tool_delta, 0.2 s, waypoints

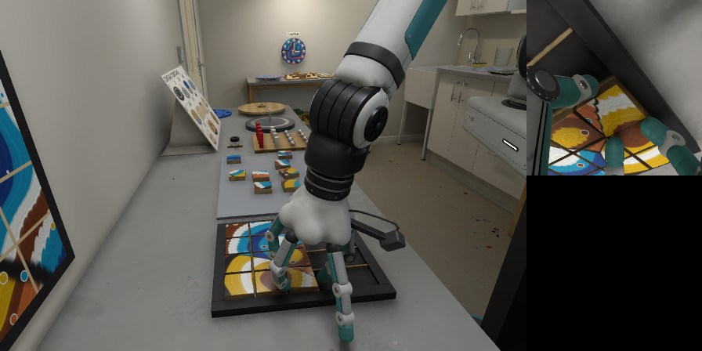R 46 330 365, -19 98 5, -98 -18 -8, 51, tips 0 -34 147, 105 -34 135, 18 27 147, -19 27 147, -106 -34 135. Camera 364, -2 41 91, 100 4 0

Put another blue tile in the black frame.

R500500500500500500506t500497500i502499499m502502500r498503500l498499499
